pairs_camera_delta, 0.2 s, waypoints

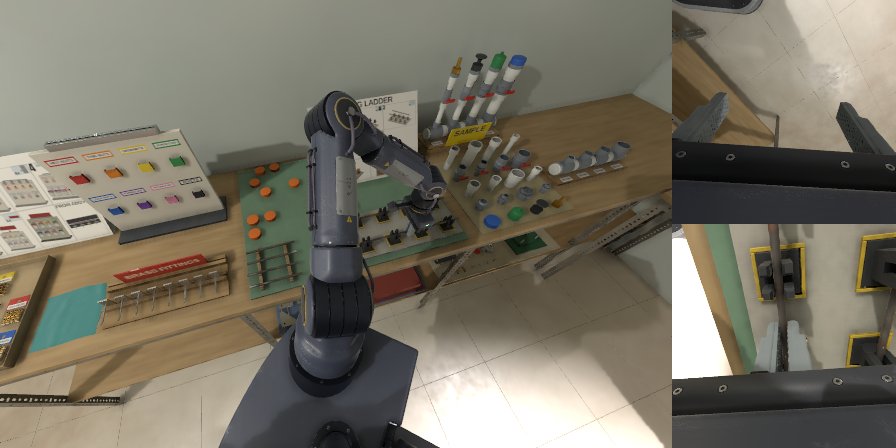R 245 22 835, 0 58 81, -28 -78 56, 7. L -463 494 239, 0 58 81, -41 74 -53, 110. Base. Head -66 54. Camera 745, 0 -58 -81

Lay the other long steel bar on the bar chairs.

R: position x=+0 y=+3 z=+3 grip=-7 | L: position x=+0 y=+0 z=+0 | base forward=+0 left=+0 turn_left=+0.0
